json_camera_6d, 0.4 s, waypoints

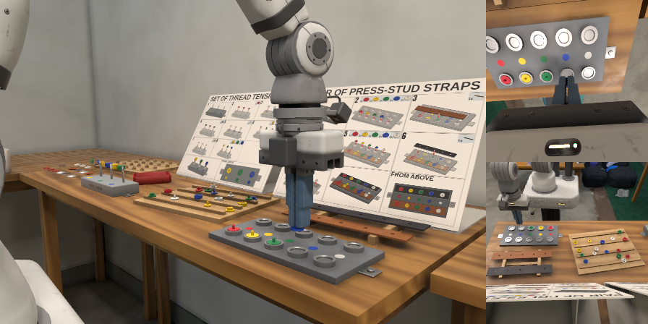R 78 77 535, 2 99 13, 68 8 -73, 3. Camera 212, -2 -99 -13
{"arm": {"position": [0.078, 0.077, 0.535], "rotation": [0.730, -0.101, 0.676, 0.683, 0.083, -0.726], "gripper": 0.003}}

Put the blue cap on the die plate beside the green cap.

{"arm": {"position": [0.079, 0.099, 0.538], "rotation": [0.730, -0.102, 0.675, 0.683, 0.083, -0.726], "gripper": 0.000}}
